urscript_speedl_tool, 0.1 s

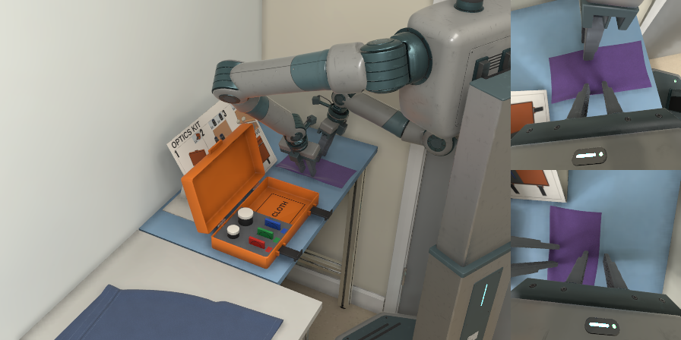R 229 1316 1948, -25 96 9, 53 6 84, 37. L 179 1317 1856, 25 89 38, 85 0 -53, 30. Base. Camera 1337, 0 58 82, 100 0 0

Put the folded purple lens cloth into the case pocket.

speedl(in_tool([-0.002, -0.026, 0.013, 0.00, 0.00, 0.00]), a=5) # right
rq_move(197) # right
speedl(in_tool([-0.005, 0.006, 0.007, 0.03, 0.00, -0.07]), a=5) # left
rq_move(204) # left
set_base([0.000, 0.000, 0.00])
